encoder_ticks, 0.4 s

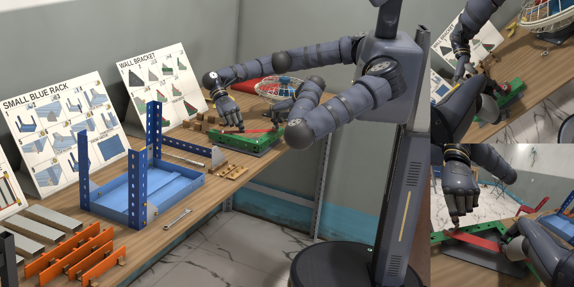R joints 72 11 -81 49 131 -87 -68, 507 22 856, -46 13 -88, -25 93 27, 0, tips 14 48 119, 17 53 126, 7 43 67, -10 40 59, -21 40 54. L joints 61 30 -82 139 30 -91 69, 359 6 869, 3 -2 -100, -86 50 -4, 20, tips 15 -22 124, 16 -70 125, 6 -44 74, -10 -41 66, -21 -40 59. Torso joints 635. Base. Camera 464 2002 1638, 6 -92 -39, -99 -9 5
2871,2169,1124,2601,3537,1064,1273,0,14,48,119,17,53,126,7,43,67,-10,40,59,-21,40,54,2740,2392,1113,3629,2394,1018,2835,20,15,-22,124,16,-70,125,6,-44,74,-10,-41,66,-21,-40,59,635,0,0,2048

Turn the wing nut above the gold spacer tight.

2865,2164,1120,2593,3533,1064,1268,0,19,72,108,25,16,104,7,45,63,-10,41,57,-21,41,52,2748,2280,1113,3540,2373,929,2919,20,15,-22,124,15,-70,125,6,-44,74,-10,-41,66,-21,-40,59,633,0,0,2048
